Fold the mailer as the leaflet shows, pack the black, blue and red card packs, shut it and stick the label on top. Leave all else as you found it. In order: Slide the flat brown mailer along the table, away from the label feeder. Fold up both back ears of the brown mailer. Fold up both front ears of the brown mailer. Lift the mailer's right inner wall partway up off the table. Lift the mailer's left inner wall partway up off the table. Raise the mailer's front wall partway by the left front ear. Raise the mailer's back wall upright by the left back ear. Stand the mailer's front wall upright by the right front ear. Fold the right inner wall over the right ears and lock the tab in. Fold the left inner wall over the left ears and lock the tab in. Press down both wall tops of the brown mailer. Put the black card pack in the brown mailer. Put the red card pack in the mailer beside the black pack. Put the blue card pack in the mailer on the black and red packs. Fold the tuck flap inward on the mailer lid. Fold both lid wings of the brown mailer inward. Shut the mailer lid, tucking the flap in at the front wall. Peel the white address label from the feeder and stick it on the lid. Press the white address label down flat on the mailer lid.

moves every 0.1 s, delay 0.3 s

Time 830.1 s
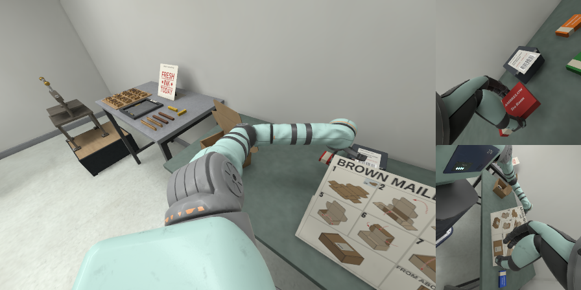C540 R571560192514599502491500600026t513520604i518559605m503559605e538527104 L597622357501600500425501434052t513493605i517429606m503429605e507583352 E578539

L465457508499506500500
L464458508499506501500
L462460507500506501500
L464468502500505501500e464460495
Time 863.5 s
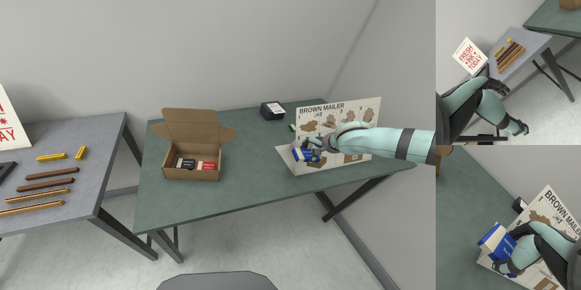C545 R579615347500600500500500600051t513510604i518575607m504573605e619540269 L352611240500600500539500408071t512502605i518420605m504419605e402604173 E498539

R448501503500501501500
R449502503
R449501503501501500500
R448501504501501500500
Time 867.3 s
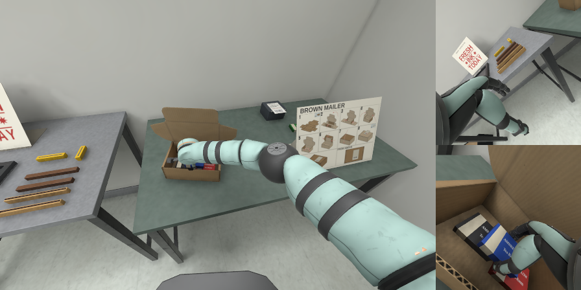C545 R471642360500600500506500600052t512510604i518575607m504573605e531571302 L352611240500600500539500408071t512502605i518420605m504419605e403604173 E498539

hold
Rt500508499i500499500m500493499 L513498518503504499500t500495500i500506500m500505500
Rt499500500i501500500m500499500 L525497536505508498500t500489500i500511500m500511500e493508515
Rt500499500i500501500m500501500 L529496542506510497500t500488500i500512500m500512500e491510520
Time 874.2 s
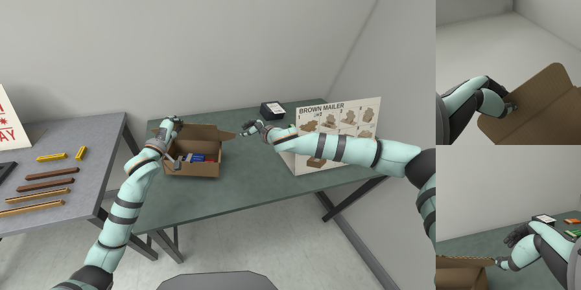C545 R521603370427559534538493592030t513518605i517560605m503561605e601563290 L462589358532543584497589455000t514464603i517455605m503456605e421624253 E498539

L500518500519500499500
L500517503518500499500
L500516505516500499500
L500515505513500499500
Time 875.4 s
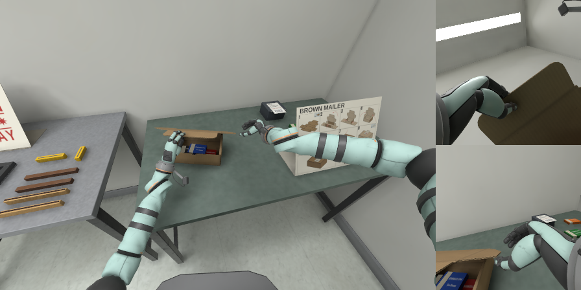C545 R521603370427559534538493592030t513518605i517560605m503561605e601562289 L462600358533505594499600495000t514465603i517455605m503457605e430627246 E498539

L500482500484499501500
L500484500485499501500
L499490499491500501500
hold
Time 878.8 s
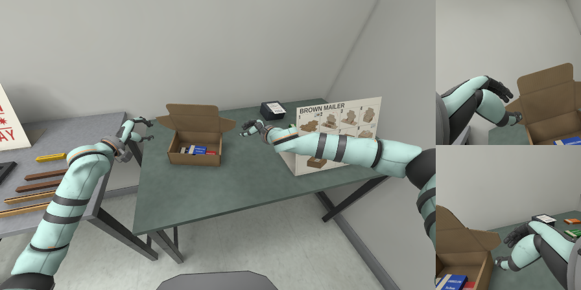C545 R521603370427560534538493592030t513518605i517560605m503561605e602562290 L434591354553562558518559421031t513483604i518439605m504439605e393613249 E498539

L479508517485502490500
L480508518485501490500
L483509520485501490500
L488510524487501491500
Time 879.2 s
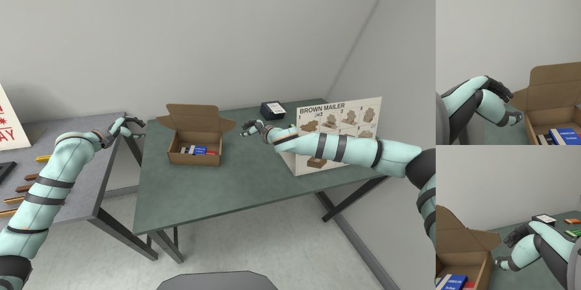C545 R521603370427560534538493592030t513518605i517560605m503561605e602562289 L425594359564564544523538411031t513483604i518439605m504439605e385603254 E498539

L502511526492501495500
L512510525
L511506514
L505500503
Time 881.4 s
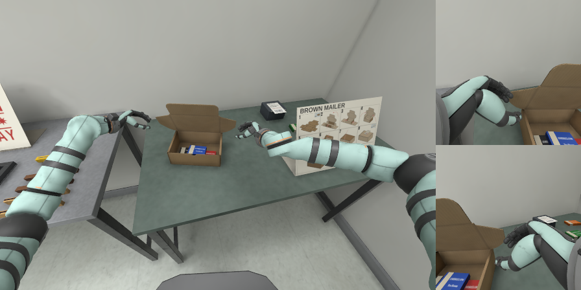C545 R517605368429560536538489592030t513518605i517560605m503561605e599569290 L424599375574562526524512404031t513483604i518439605m504439605e389594270 E498539

R470514492505502495500 L529470492510502509500
R471514493506502495500 L531472494511502510500
R471515495506502494500 L534478498511502510500
R471516496505502494500 L537484502512502510500
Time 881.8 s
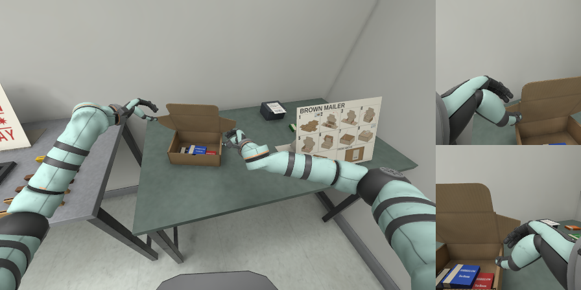C545 R502611363436563544540478589028t513519605i517560605m503560605e588584292 L438584372565568535517531407031t513483604i518439605m504439605e390594272 E498539

R472517497505502495500e465522495 L538490506513503511500
R473517498506502495500e465519494 L537495509512503512500
R475515498505502496500e468512497 L535497509511502511500
R479511498504501497500e473507499 L531499507510501509500
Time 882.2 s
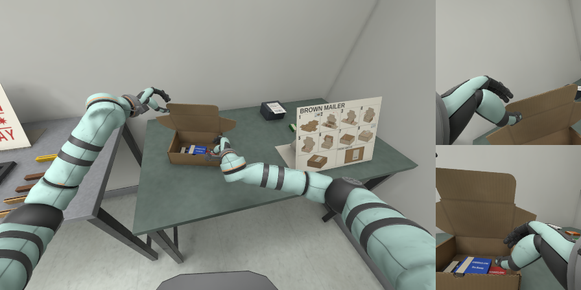C545 R489619362443565551540467586028t513519605i517560605m503560605e574594292 L452575372555570545508549413031t513483604i518439605m504439605e396593277 E498539

R488506498502501498500e484503500 L518499504506501505500
hold
hold
hold
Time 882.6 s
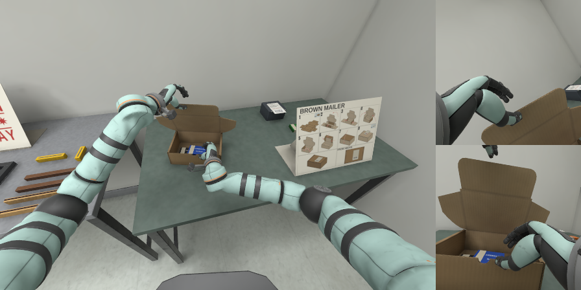C545 R478626362449564558540458582028t513519605i517560605m503560605e560600290 L467574376545570555496563423031t513483604i518439605m504439605e407594283 E498539

hold
L501499499
R502499499
hold
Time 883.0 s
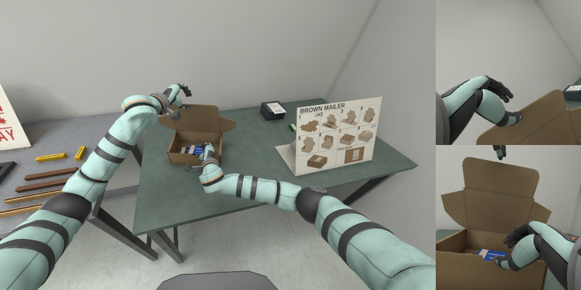C545 R477627362450564558540457581028t513519605i517560605m503560605e559600290 L468574377544570556495565424031t513483604i518439605m504439605e407594283 E498539

R501498499
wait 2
R501507499 L501506502t500498500i500503500m500503500
R501515499e496508494 L501514506t500496500i500505500m500505500
R501516499e495511491 L501516507i500505500m500505500
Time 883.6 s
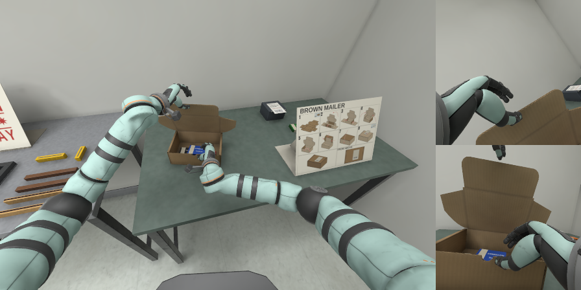C545 R477627362450564558540458581028t513519605i517560605m503560605e559600290 L468574377544570556495565424031t513483604i518439605m504439605e407594283 E498539

R501514497e496509492 L501515507t500496500i500505500m500505500
R500509495 L501509503t500496500i500505500m500505500
R500503494 Li500505500m500505500
R501499495 Lt500496500i500505500m500505500
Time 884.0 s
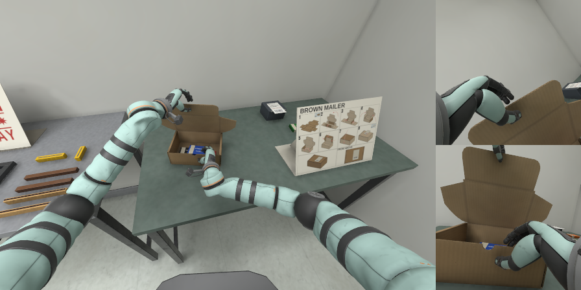C545 R478633361450564558540458581028t513519605i517560605m503560605e558603288 L469580379545570556495565424023t513479604i518444605m504444605e408596283 E498539

R501499496 L501498499i500506500m500506500
Lt499496500i500506500m500506500
Lt499496500i500506500m500506500
Lt500496500i500506499m500506499
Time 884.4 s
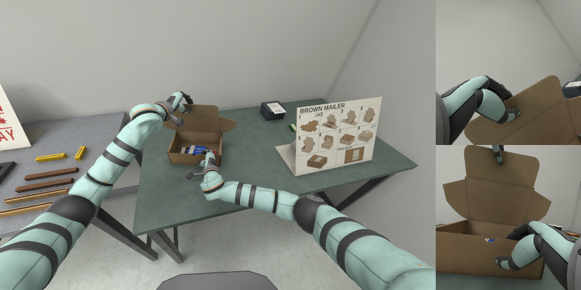C545 R477635360450564558540458581028t513519605i517560605m503560605e557605286 L469582380544570556495565424014t513475604i518450606m504449606e409597283 E498539

L500499498t500496500
L500503492506500500500t500495500i500503500
L500507485512500500500t500494498i500504498
L500509485515500499500t502482492i499513494m500506497
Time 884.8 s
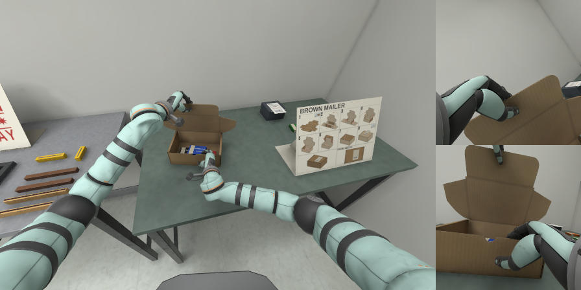C545 R477636359450564558540458581028t513519605i517560605m503560605e557606286 L469582380544570556495565424004t513472604i518456606m504456606e409596283 E498539

L500510489517500499500t504471484i498522488m500510494
L501509492516500499500t504468482i496523486m501511493
L501509495515500499500i494523486m500511493
L501508498513500499500i496524486
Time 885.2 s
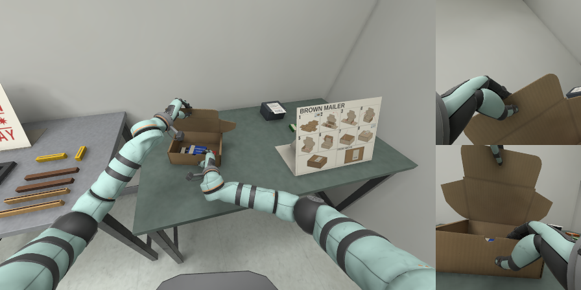C545 R477635360450564558540458581028t513519605i517560605m503560605e557606286 L468585376545558568496577437000t514468604i520457605m504458605e410605276 E498539

L501508501510500500500
L501510503509500500500
L501511505509500500500
L501512507509499500500
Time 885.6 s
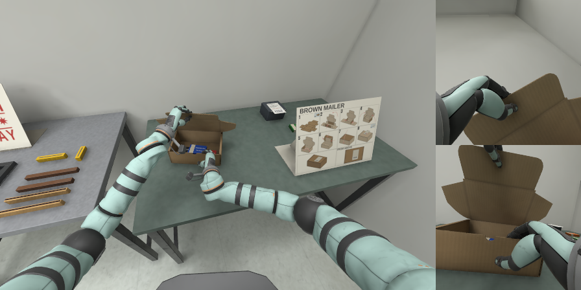C545 R477635360450564558540458581029t513519605i517560605m503560605e557606287 L468588374546542578497589454000t514467603i518457605m503459604e414613269 E498539

L501514509509499500500t503472484i497525485m501512493
Ri500497500 L501515511509500500500
Ri500496500m500497499 L501517513508500500500t503472483i497525486m501512493
Ri500495500 L501517514508499500500
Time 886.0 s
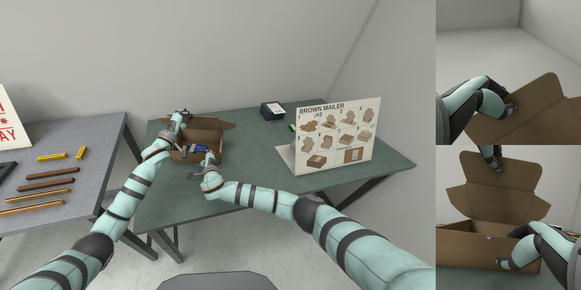C545 R477635361450564558540457581030t513519605i518562605m503562606e557606287 L468591376546532583498594465000t514466603i518456605m503458605e419616268 E498539

Ri500495500 L501515513508499500500
L500514511509499500500t505469481i498522487m501514492
Rm500498500 L500515509509500500500
Ri500496499 L500514507505500500500
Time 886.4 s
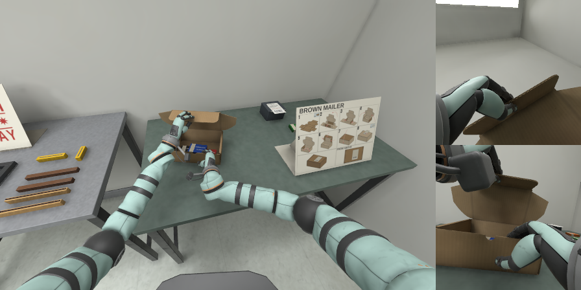C545 R477636360450564558540458581029t513519605i518561606m503560605e557605287 L469596380547518587499598481000t513467603i518458605m503455606e425616269 E498539

hold
L499503499494500501500t505470482i498524486
L499497493489500501500
Rm500498499 L499494490488500502500
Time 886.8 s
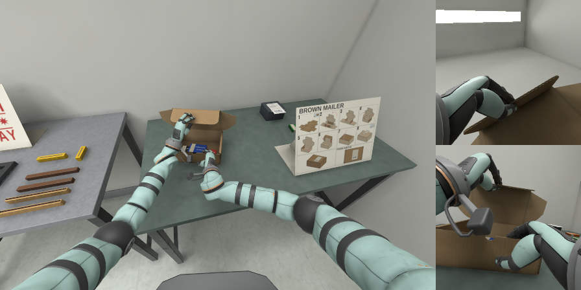C545 R477635361450564558540458581029t513519605i518561606m503560606e557605287 L469599383547505588500600494000t513467603i518457605m503453606e430613274 E498539

Ri499497499 L499492489488500502500
L499489490488500501500
L499488491488500501500
L499488493489500501500t505469481m501512494
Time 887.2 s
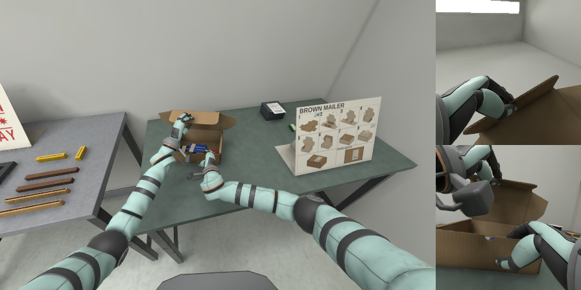C545 R477636360450564558540458581028t513519605i518559605m503560605e557605287 L469597379546516587499598483000t513467603i518457605m503455605e427616269 E498539

L500488495491500501500
L500492496
Ri500499500m500501500 L500496498
hold
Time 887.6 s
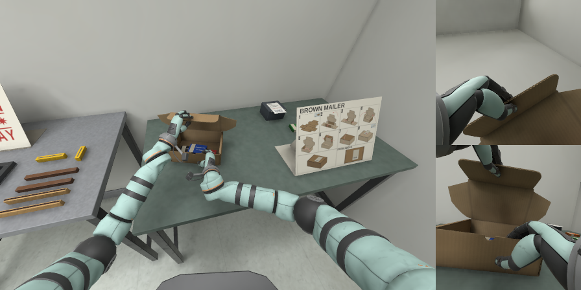C545 R477635360450564558540458581027t513519605i518559605m503559605e557605286 L468593375546529584498595468000t513467603i517458605m503457605e420617265 E498539

hold
R501494501t500499500i500501500m500502500 Lt503476488i499518491m503509495
R501490502i500502500 L500498497499500500500t501491497i500506498m501503499
R500486500 L497494486497501500500t500501500i500499500m499500500
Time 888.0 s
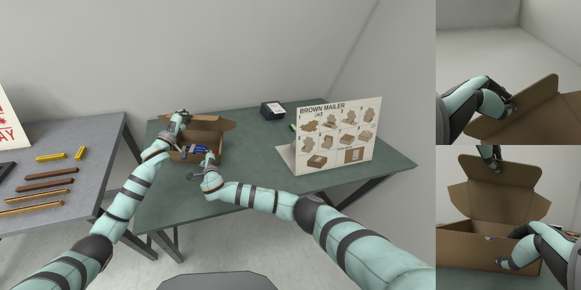C545 R477635360450564558540458581027t513519605i518558605m503559605e557606286 L468591375546533582497593464000t512467603i517458605m501457605e418616266 E498539

R502482499 L493490476495503499500t500501500m499499500
R514479501499499502500 L482492481491503496500t500501499i500498499m499498499
R528480505497498504500e531488505 L472496492487502494500t500501499i500498499m500497499
R534480508496498506500e535485505 L467500501485502493500t500505500i500493500m500493500
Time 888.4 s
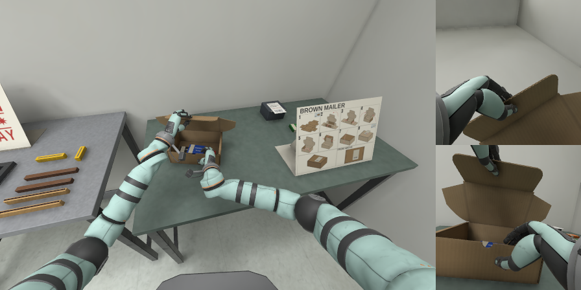C545 R477632360450564558540458581030t513518605i518560605m503561605e558605286 L468591372547535581497593462000t512468604i518457606m501456606e416616264 E498539

R535480509496499506500e534485503 L466502506484501492500t500513501i500487500m501487500
R535481509496499505500e533484502 L465502507484501492500t501513501i500485500m501486500
R534481509496498505500e532482501 L466502507484501492500t501509501i500489500
R533480510496498506500e530480500 L467502508484500492500t500503500m502495500
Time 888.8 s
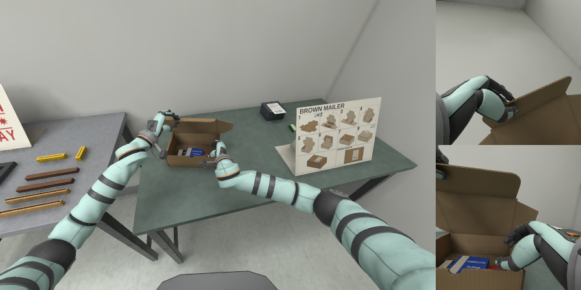C545 R489623363444563554540464584031t513517605i518560605m503561605e570601288 L455590368554546571504582443008t512472603i517452605m501451605e400611262 E498539

R533480511496499506500e527479500 L469503509484501493500
R533480512496499505500 L472504512484501493500
R532480513496499504500 L475506514484501493500
R528483512496499504500 L480506514486501493500
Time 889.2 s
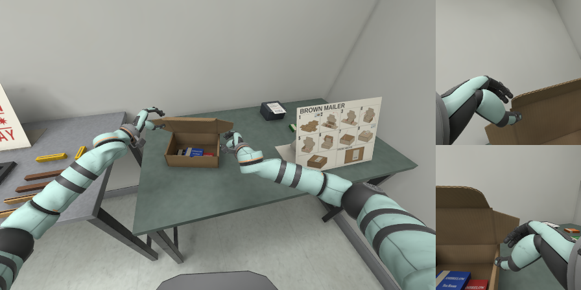C545 R504614367438562548541473587031t513517605i518560605m503561605e585593288 L440592372561555557513565425031t513482604i518439605m502439605e385596264 E498539

R524486510497499504500 L482504513488500494500
R522486510498499504500e512481500 L483505513489499495500e512439526
R522488516497499504500 L479507515487499495500e522454527
R519491522497499503500 L479510517485500494500
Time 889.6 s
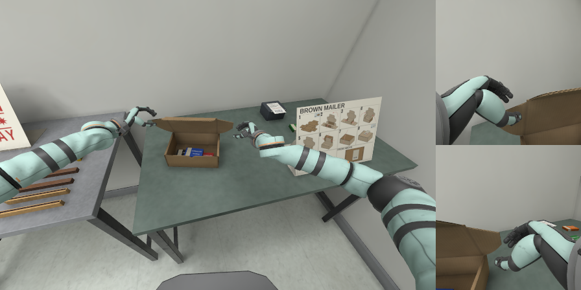C545 R517607373433560543541482589031t513517605i518560605m503561605e595583288 L430596378569558543517545412031t512482604i517439605m503439605e377570271 E498539

R507498526498499502500 L481511522484501493500
R496504524 L487511527485501494500
R494504514 L502511527491500497500
L514511523
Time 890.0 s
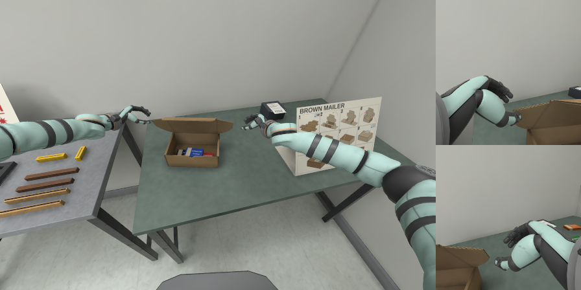C545 R525603382429558540540487591031t513517605i518560605m503561605e598575289 L420599386575558532521524405031t512482604i517439605m503439605e385549283 E498539

L513508512
R501498497
hold
L501501496
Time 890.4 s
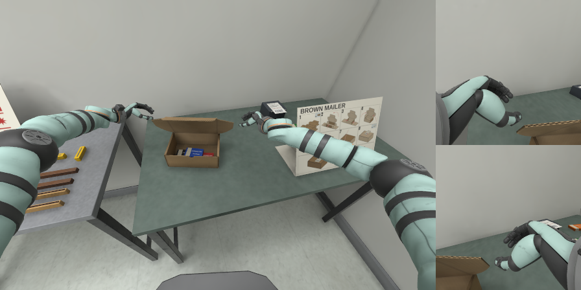C545 R523605386429558539540488591031t513517605i518560605m503561605e593575292 L421604397578558524521512403031t512482604i517439605m503439605e404556295 E498539

hold
hold
hold
L502499496
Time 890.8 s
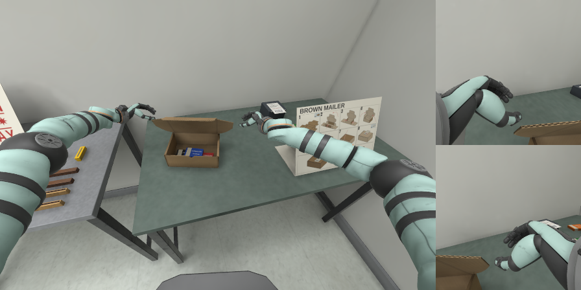C545 R523605387429558539540488591031t513517605i518560605m503561605e593575292 L422604397578558525521513403031t512482604i517439605m503439605e407559296 E498539

L502499495
hold
hold
hold
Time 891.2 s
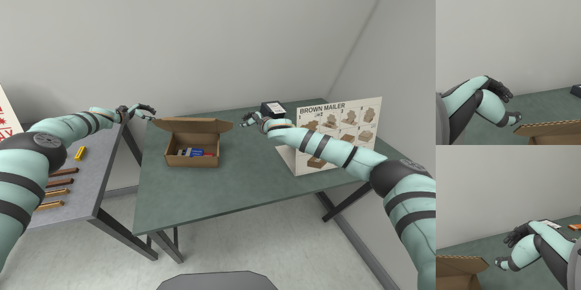C545 R523605386429558539540488591031t513517605i518560605m503561605e593575292 L422605397578558525521513403031t512482604i517439605m503439605e406559296 E498539

R498499498501499500500 L490498494500497500500
R496499497501498500500 L481498490500493500500
R495498495500497500500 L486498484
R494498495500497500500 L495498480
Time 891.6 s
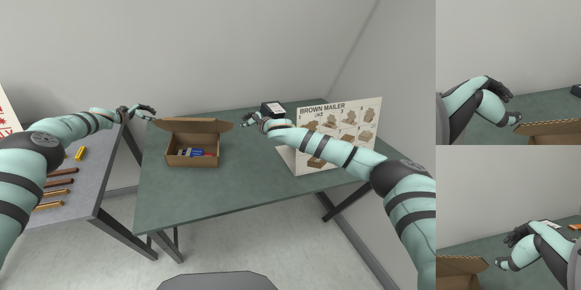C545 R523605386429558539540488591031t513517605i518560605m503561605e593575292 L422605397578558525522513403031t512482604i517439605m503439605e406558296 E498539

R495499496500497500500 L502499481
R496499497500497500500 L507499484500500500500
L506499491
R500498498
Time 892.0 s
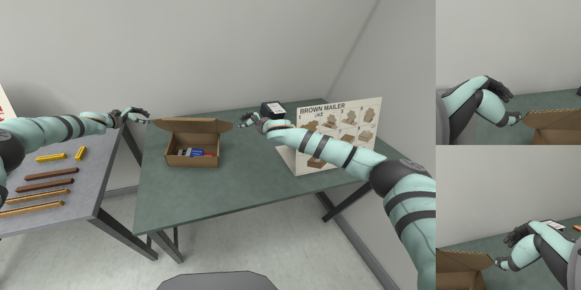C545 R521605385427558537536487592031t513517605i518560605m503561605e593575292 L417605391576558530528513405031t512482604i517439605m503439605e396551291 E498539

L501498498
hold
hold
hold
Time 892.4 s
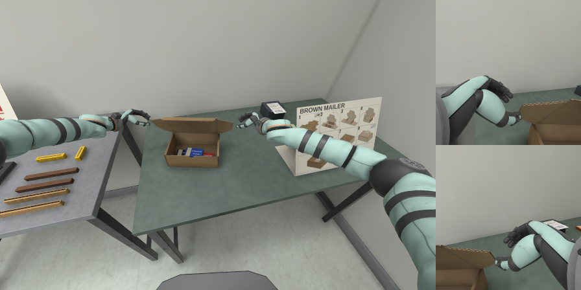C545 R520605385426558535534487593031t513517605i518560605m503561605e593574292 L418605388576558530528513405031t512482604i517439605m503439605e391550288 E498539

hold
L500498499
L500498500
hold
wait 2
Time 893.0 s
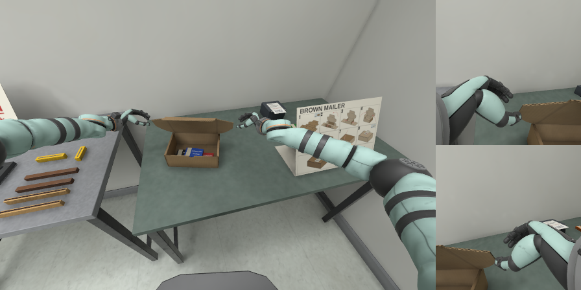C545 R520605385426558535534487593031t513517605i518560605m503561605e593574292 L418605388576558530528513405031t512482604i517439605m503439605e391549288 E498539

R492501500t500506500i500496500m500496500 L509501499t500496500i500504500m500505500
R483504501 L517503501
R481505502500501500500m500496500 L519505502
R483505502t500505500i500496500m500496500e483506507 L518505501t500497500i500504500m500505500
R490502501t500504500i500496500m500496500 L511501500i500504500m500505500
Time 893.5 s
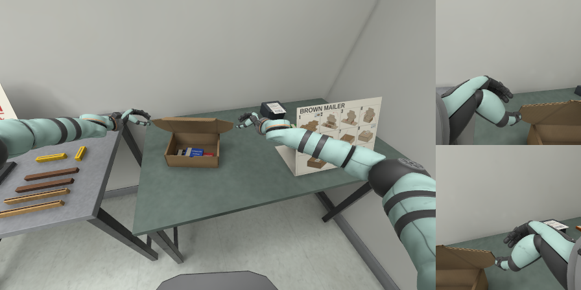C545 R518605385426558535534487593029t513518605i518560605m503561605e592575293 L420605388576558530528513405030t512482604i517439605m503440605e392550288 E498539

Rt500504500m500496500 Lt500497500m500505500
R500498498t500505500i500496500m500496500 Lt500497500i500504500m500505500
Rt500505500i500496500m500496500 Li500504500m500505500
Rt500505500i500496500m500496500 Lt500497500i500504500m500505500
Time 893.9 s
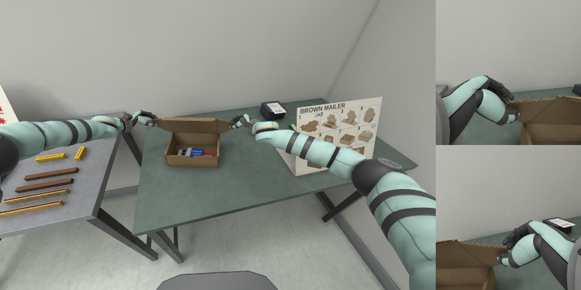C545 R511608386427558535535488593017t513525605i518555605m503555605e586578295 L427608389576558530528513405020t513478604i517445605m503446605e394552289 E498539

R500498499500501500500t500505500i500496500m500496500 Lt500497500i500504500m500505500
R499498501499503501500t500505499i500496500m500496500 L503499499499497500500t500497500i500504500m500505500
R497498501498505501500t500500499i500496500m500501500 L505499499497493499500t500497500i500504500m500505500
R496500496498508501500i500496500m500501500 L506501494498490499500t500501500i500504500m500500499
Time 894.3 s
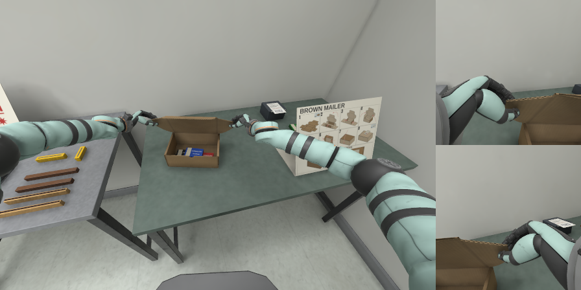C545 R511608386427558536535487593009t513529605i518551605m503551605e586578295 L427608389576558530528513405013t513475604i517449605m503451605e394552290 E498539

R495502491499511501500i500495500 L508504489499490499500i500505500
R494503487500513501500t501503499m500498499 L508503486499489498500i500505500e480555475
R494502487501514501500t502517494i499491495m500493497 L505501485500487498500t501489497i500505497m501506498e489559474
R493502486501514502500t504529486i499484490m501488495 L503500486501485499500t503475491i499513493m501511496e499554478
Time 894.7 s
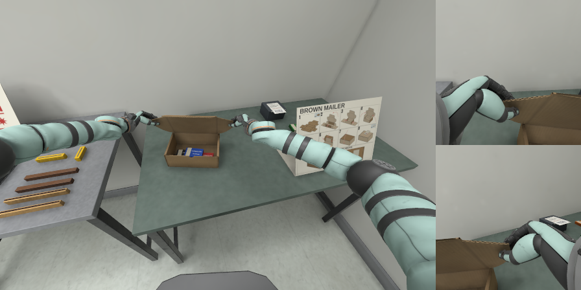C545 R510608387428558539541490591004t512531604i518546605m503550606e584580295 L428608390574558534535510407006t512473604i517453605m503455606e390555287 E498539

R492502486500515502500t506533481i498481488m501485493 L507502486501485498500t505465482i498518487m501516492e507545484
R490503486500515502500t507530483e471527492 L511503486501484498500t506469483i499516490m501517491e512539489
R486503487501515502500m500485492e463531489 L514503487501484498500m501519490
R483503489500516502500t510526485i498481488m500484492e456528489 L518503488501485497500
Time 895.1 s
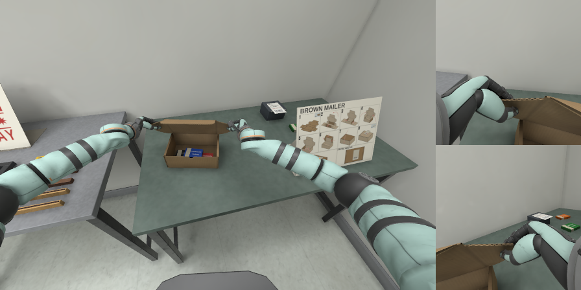C545 R508609381437556554560491579000t510534603i517542604m503551606e579590293 L430610384566557548554508416001t512470603i517460603m504453606e384578275 E498539

R480503490500516502500t512524486i498480488e451523490 L523503490501485497500t509473486i499517490m502520489
R477503493500516502500t510525484i498479488m500486493e448517490 L526504492500485497500t507473484m502517491
R475503495500515502500e448507493 L529505495500485497500
R477503498500513502500i498476487m500488495 L527504498500487498500
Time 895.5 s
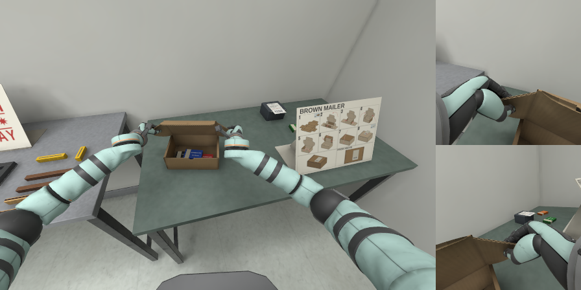C545 R505611378449555566576492565000t507539601i518543604m504551606e565602288 L432611380555556562571508430000t509466602i517459603m503453607e389593271 E498539

R481502501500510502500t507527483m501491496 L524502500500489498500t504471483m502511494
R487502500500506501500 L519503500500494499500
R492503496501502500500t504530481m500494496 L514505498501499499500
R495506493502499500500 L511508495503502499500e507510494
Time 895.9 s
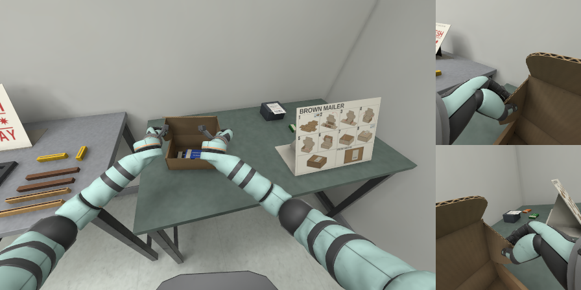C545 R497612376465553577589494544000t511537602i518548606m503547604e545606286 L439611377540554574586506449000t514467603i517456604m502457605e402603274 E498539

R496508492503498500500 L509510494503503499500e506512491
R497510493504498500500t502529482m501495498 L508512494503502499500t501471483i499523487e505511491
R497512493504498500500 L508514495504502499500e504510490
R498513494503497500500e501509490 L507516495504503499500e505510488
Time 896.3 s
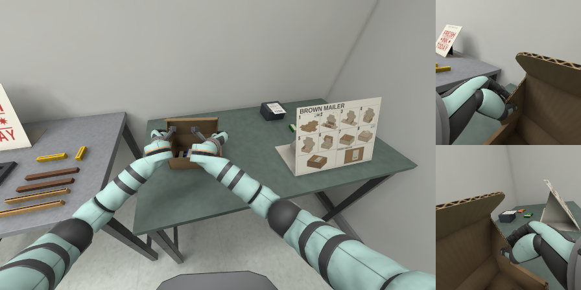C545 R494613375473552581593494535000t513536603i517549606m503546604e540606284 L442613376533552579591506459000t515467603i517455605m502458605e408608272 E498539

R499513495503497500500e499511487 L505517496503503499500e507511487
R500512495503497500500t501529481i498473485e501510488 L504516497503503499500e506510489
R501511496503497500500e503509491 L503515498503504500500e502507491
R501509498502496500500e505506494 L502512500501505500500e500504493
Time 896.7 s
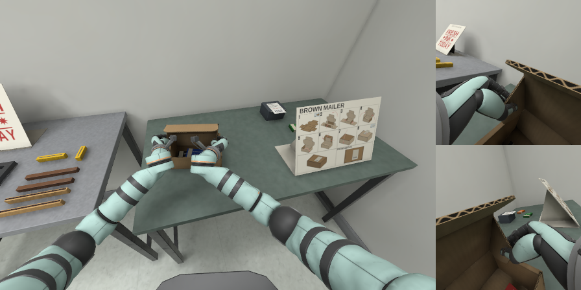C545 R494619372473546584593491535000t513536603i517549606m504546604e540610281 L442618373533546583591509459000t515466603i517455605m502457605e409613267 E498539

R500506499501496499500t501530481i498475487 L502510500500505500500t499471483m502510495e500503495
R499503500
R498501500500498500500 L504504501
L505502501500503499500
